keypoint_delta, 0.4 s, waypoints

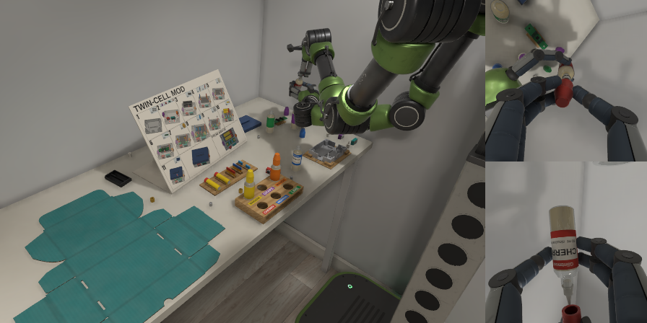R 249 551 1375, -27 -6 96, -96 8 -26, 25, tips 0 -23 145, 12 20 146, -12 18 146. L 252 471 1335, -4 87 49, 7 -49 87, 12, tips 0 15 143, 12 -14 146, -12 -15 146. Base. Camera 1545, 2 57 82, 100 -3 0

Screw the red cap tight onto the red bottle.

R500500501485501495515499503t500516495i500490497m500485495 L500519528497517471499502490t500484493i500513494m500515493 B500500500
